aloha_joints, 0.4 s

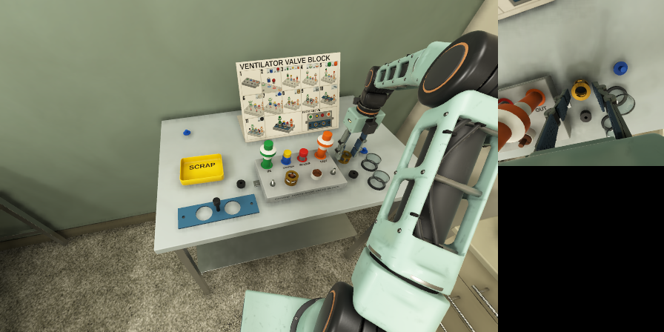R joints 24 46 17 77 -14 59 -25, 606 -143 41, 0 0 -100, 35 -94 0, 54. Torso joints 327. Base. Camera -2 145 610, 65 8 -75, 13 -99 0
[0.420, 0.808, 0.288, 1.346, -0.243, 1.023, -0.443, 0.39, 0.327, 0.000, 0.000, 0.000]

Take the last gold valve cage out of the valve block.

[0.446, 0.618, 0.309, 1.556, -0.210, 1.003, -0.431, 0.39, 0.327, 0.000, 0.000, 0.000]
